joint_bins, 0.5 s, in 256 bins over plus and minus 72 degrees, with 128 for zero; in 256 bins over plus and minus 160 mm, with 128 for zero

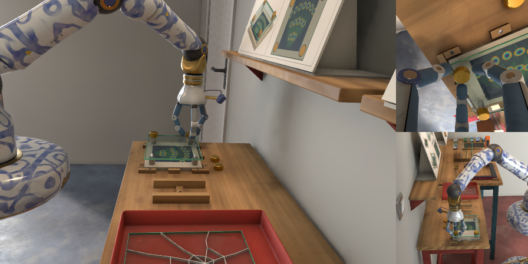R joints 1 49 43 82 -35 64 -168, 546 235 52, 0 0 -100, -81 -59 0, 35, tips 0 -26 146, 22 13 147, -22 12 146. Torso joints 498. Base. Camera 462 -717 342, 11 95 -29, 99 -10 6

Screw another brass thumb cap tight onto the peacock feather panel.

128 128 128 128 128 128 125 49 128 131 128 125 125 129 132 126 128 128 128 128 128
